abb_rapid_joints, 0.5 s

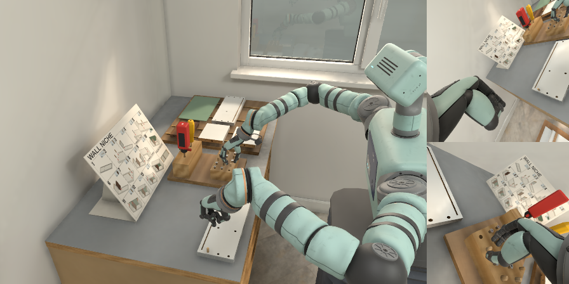R joints 67 67 -67 99 76 -55 51, 572 -234 89, 0 0 -100, 94 34 0, 20, tips 13 23 104, 20 56 106, 5 55 105. L joints 84 94 -67 115 106 -64 44, 503 297 264, 0 0 -100, -94 34 0, 0, tips 18 -37 68, 14 -41 105, 5 -36 62. Torso joints 236. Base. Camera 329 927 912, 22 -82 -52, -97 -25 -2
T_ROB_R: MoveAbsJ [66.7,66.9,-67.0,98.9,76.0,-55.0,51.0], vmax, fine, tool0;
T_ROB_R: g_MoveTo 19.8;
T_ROB_R: Set_thumb [13.2,23.3,104.1];
T_ROB_R: Set_index [19.9,55.9,105.8];
T_ROB_R: Set_middle [5.3,55.4,105.0];
T_ROB_L: MoveAbsJ [84.5,93.9,-67.4,114.9,106.4,-64.2,43.6], vmax, fine, tool0;
T_ROB_L: g_MoveTo 0.0;
T_ROB_L: Set_thumb [18.0,-36.9,67.7];
T_ROB_L: Set_index [14.4,-40.5,104.7];
T_ROB_L: Set_middle [5.2,-36.4,62.3];
Set_torso [236.4];
Set_base [0.0,0.0,0.0];

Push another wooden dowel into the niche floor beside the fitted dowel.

T_ROB_R: MoveAbsJ [65.6,66.2,-67.2,98.2,74.5,-54.0,50.9], vmax, fine, tool0;
T_ROB_R: Set_thumb [13.3,23.6,104.8];
T_ROB_R: Set_index [19.8,55.5,105.8];
T_ROB_R: Set_middle [5.2,55.8,105.3];
T_ROB_L: MoveAbsJ [84.5,93.8,-67.4,114.8,106.4,-64.2,43.6], vmax, fine, tool0;
T_ROB_L: Set_thumb [17.8,-37.7,67.6];
T_ROB_L: Set_index [14.5,-40.8,105.3];
T_ROB_L: Set_middle [5.0,-36.2,62.9];
Set_base [0.0,0.2,0.0];
